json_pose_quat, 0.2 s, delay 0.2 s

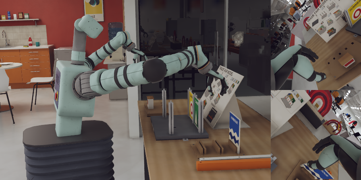R 609 -320 1083, 1 -1 -100, 97 -24 1, 31, tips 10 18 104, 17 61 105, 4 62 105. L 479 370 1132, 1 0 -100, -98 20 -1, 44, tips 10 -11 104, 17 -68 106, 3 -68 105. Base. Camera -163 -1654 1413, 28 94 -20, 96 -29 -3
{"right": {"position": [0.609, -0.320, 1.083], "rotation": [0.005, 0.786, 0.618, 0.002], "gripper": 0.031, "thumb": [0.010, 0.018, 0.104], "index": [0.017, 0.061, 0.105], "middle": [0.004, 0.062, 0.105]}, "left": {"position": [0.479, 0.370, 1.132], "rotation": [0.001, -0.632, 0.775, -0.004], "gripper": 0.044, "thumb": [0.010, -0.011, 0.104], "index": [0.017, -0.068, 0.106], "middle": [0.003, -0.068, 0.105]}, "base": [0.000, 0.000, 0.000]}

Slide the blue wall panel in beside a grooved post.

{"right": {"position": [0.620, -0.414, 1.084], "rotation": [0.003, 0.790, 0.613, 0.002], "thumb": [0.010, 0.017, 0.104]}, "left": {"rotation": [0.002, -0.633, 0.775, -0.003]}}
